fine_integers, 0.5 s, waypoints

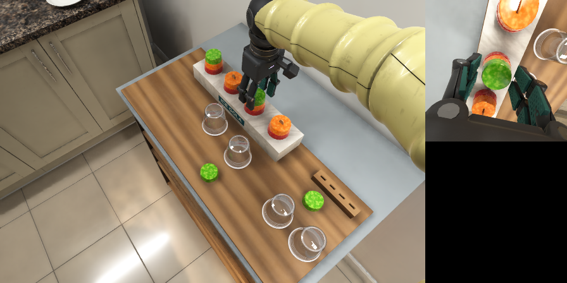R 820 -103 1005, 0 -1 -100, -88 48 0, 58. Camera 360 -203 1566, 44 23 -87, 41 -91 -3
82011,-10337,100481,16000,-27011,83,5838

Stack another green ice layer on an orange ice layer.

80735,-11846,103195,16803,-26507,92,5841
